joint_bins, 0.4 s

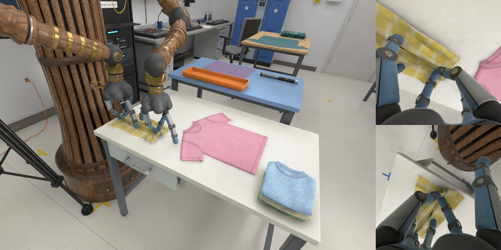R joints 17 59 -126 100 49 -66 4, 396 49 727, 0 0 -100, -16 99 0, 0, tips 0 -9 179, 123 0 175, 0 10 179, -116 0 177. L joints 48 43 -104 89 42 -79 -29, 581 136 727, 0 0 -100, -16 99 0, 0, tips 0 8 179, 116 0 177, 0 -10 181, -116 0 177. Torso joints 478. Base. Camera 1191 -205 1231, -63 53 -57, 61 79 6

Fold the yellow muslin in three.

126 131 134 137 131 119 132 0 128 128 128 128 128 128 128 128 128 128 128 128 136 132 127 141 130 120 129 0 128 128 128 128 128 128 128 128 128 128 128 128 128 128 128 128
